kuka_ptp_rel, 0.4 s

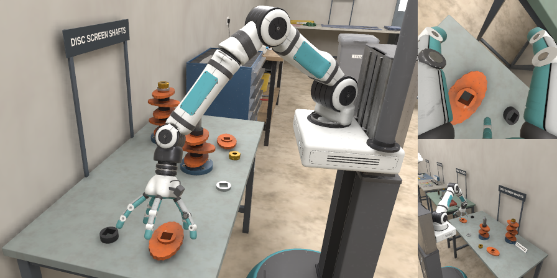R joints -32 47 94 50 31 9, 552 431 96, 3 49 -87, 95 -29 -13, 158, tips 0 -104 138, 98 -32 139, 61 84 138, -61 84 138, -98 -32 138. Torso joints 687. Base. Camera 332 1154 703, 11 -91 -41, -99 -13 2

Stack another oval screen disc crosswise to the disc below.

PTP_REL {A1 -0.74, A2 0.69, A3 -0.67, A4 1.35, A5 -0.03, A6 1.20}
